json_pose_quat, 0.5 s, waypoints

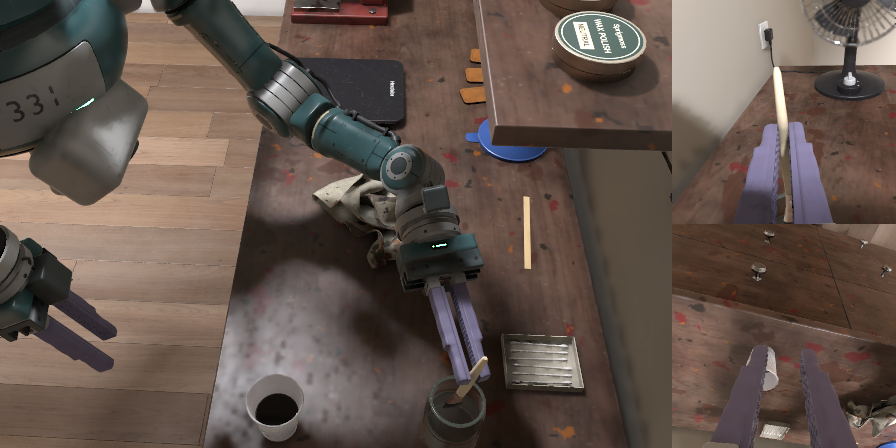R 283 -79 165, 21 31 -93, -82 57 0, 26. L 559 175 178, 85 -49 -21, -50 -86 0, 8. Camera 724 -142 790, -49 43 -76, 67 75 -1
{"right": {"position": [0.283, -0.079, 0.165], "rotation": [0.170, -0.453, 0.870, 0.090], "gripper": 0.026}, "left": {"position": [0.559, 0.175, 0.178], "rotation": [0.163, 0.750, -0.202, 0.608], "gripper": 0.008}}

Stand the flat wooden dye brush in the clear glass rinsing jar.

{"left": {"position": [0.553, 0.178, 0.119], "rotation": [0.164, 0.750, -0.201, 0.609], "gripper": 0.030}}
